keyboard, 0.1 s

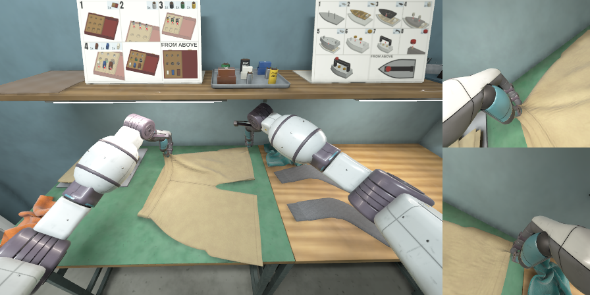R 149 530 732, 0 100 -1, 8 1 100, 0, tips 21 52 153, 30 66 155, 6 64 154. L -275 538 664, 0 100 0, -9 0 -100, 0, tips 23 -48 152, 30 -68 154, 6 -65 153. Base. Head 0 37. Camera 1403, 0 60 80, 100 0 0

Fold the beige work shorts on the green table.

R> a1 f2 w1 thumb -1 -6 1 index 0 5 1 middle 0 4 1
